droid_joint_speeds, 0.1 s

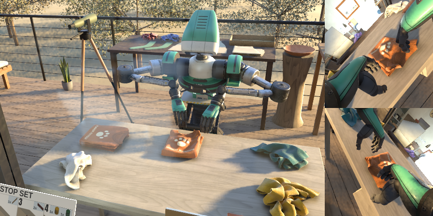R joints 103 55 -96 142 49 -65 64, 404 -44 861, 6 3 -100, 85 53 6, 58, tips 15 11 124, 21 83 125, 4 83 125, -13 84 122, -28 86 109. L joints 81 63 -74 140 44 -72 61, 444 105 864, 9 -3 -100, -94 32 -9, 52, tips 15 -13 125, 21 -80 125, 4 -80 126, -13 -81 121, -27 -83 109. Torso joints 167. Base. Camera 1914 356 1733, -85 -29 -45, -31 95 -4

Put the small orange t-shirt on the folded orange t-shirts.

[-0.05, 0.30, 0.00, -0.10, -0.01, 0.36, -0.36, 0.40, 0.000, 0.000, 0.000, 0.000, 0.000, 0.000, 0.000, 0.000, 0.000, 0.000, 0.000, 0.000, 0.000, 0.000, 0.000, -0.01, -0.21, -0.02, -0.07, -0.08, -0.13, 0.08, 0.45, 0.000, 0.000, 0.000, 0.000, 0.000, 0.000, 0.000, 0.000, 0.000, 0.000, 0.000, 0.000, 0.000, 0.000, 0.000, -0.001, 0.000, 0.000, 0.00]
